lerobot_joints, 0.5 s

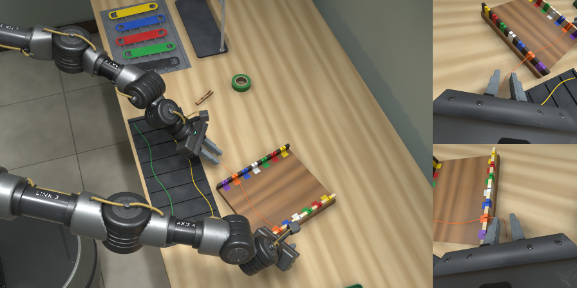R joints 83 39 -103 20 -40 37 -114, 754 -552 834, 60 27 -75, 42 -91 1, 22. L joints 79 -22 -92 37 -36 -21 -82, 691 -234 831, 58 -44 -69, -61 -79 0, 22. Torso joints 644. Camera 344 -1014 2090, 24 53 -81, 92 -39 2
{"right_j1.pos": 83.0, "right_j2.pos": 38.8, "right_j3.pos": -102.7, "right_j4.pos": 19.6, "right_j5.pos": -40.2, "right_j6.pos": 37.4, "right_j7.pos": -114.5, "right_grip.pos": 20, "left_j1.pos": 78.5, "left_j2.pos": -21.8, "left_j3.pos": -92.2, "left_j4.pos": 36.6, "left_j5.pos": -36.2, "left_j6.pos": -20.6, "left_j7.pos": -81.6, "left_grip.pos": 20, "t1.pos": 644.3}

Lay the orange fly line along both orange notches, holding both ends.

{"right_j1.pos": 85.3, "right_j2.pos": 47.9, "right_j3.pos": -92.8, "right_j4.pos": 34.4, "right_j5.pos": -47.9, "right_j6.pos": 26.5, "right_j7.pos": -118.4, "right_grip.pos": 33, "left_j1.pos": 81.0, "left_j2.pos": -15.5, "left_j3.pos": -89.3, "left_j4.pos": 52.2, "left_j5.pos": -41.9, "left_j6.pos": -27.8, "left_j7.pos": -75.1, "left_grip.pos": 33, "t1.pos": 644.5}
